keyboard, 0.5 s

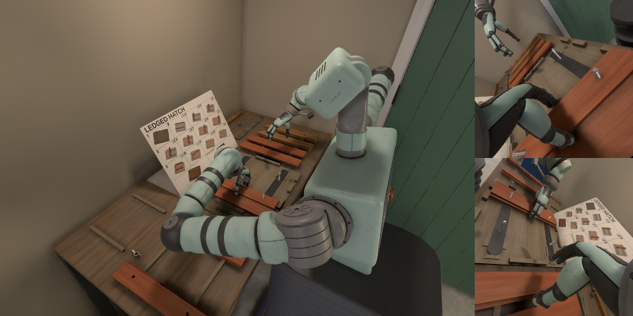R 191 592 945, 0 100 0, -95 0 -31, 70, tips 12 -2 104, 18 80 105, 3 81 105. L 26 675 708, -6 99 -9, -52 -11 -85, 61, tips 13 -1 104, 18 -75 106, 4 -75 105. Base. Camera 713, 1 60 80, 100 -1 0

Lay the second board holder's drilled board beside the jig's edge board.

L> a1 f1 s4 k5 j3 z5 thumb 0 2 0 index 0 -4 0 middle 0 -4 0
